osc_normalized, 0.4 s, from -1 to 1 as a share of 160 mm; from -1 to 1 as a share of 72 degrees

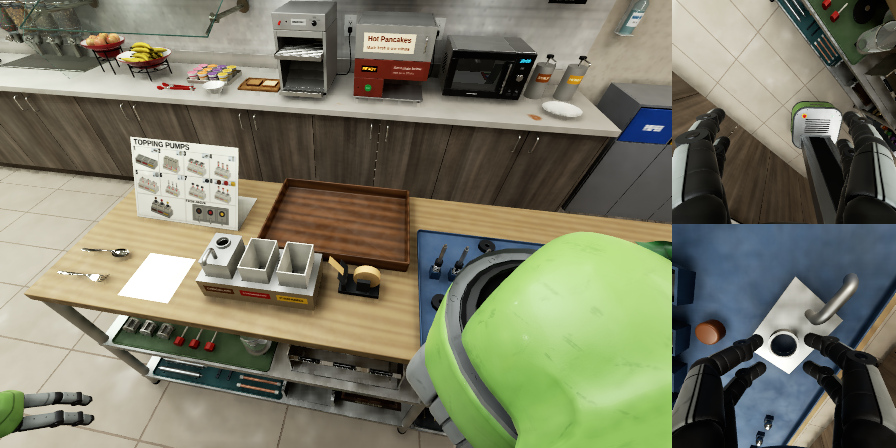R 46 -739 52, 0 1 -100, -93 37 0, 45, tips 18 -30 147, 18 30 147, -18 30 147, -18 -30 147. L 469 316 190, 0 0 -100, 0 -100 0, 126, tips 18 74 147, 18 -74 147, -18 -74 147, -18 74 147. Base. Head -35 45. Camera 98 -49 799, 58 -40 -71, -57 -82 0

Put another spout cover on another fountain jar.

[0.004, 0.002, -0.110, 0.000, 0.000, 0.000, 0.29, 0.000, 0.000, 0.000, 0.000, 0.000, 0.000, 0.000, 0.000, 0.000, 0.000, 0.000, 0.000, 0.000, 0.000, 0.000, 0.000, 0.000, 0.000, -1.00, 0.000, 0.000, 0.000, 0.000, 0.000, 0.000, 0.000, 0.000, 0.000, 0.000, 0.000, 0.000, 0.000, 0.000, 0.000, 0.000, 0.000]
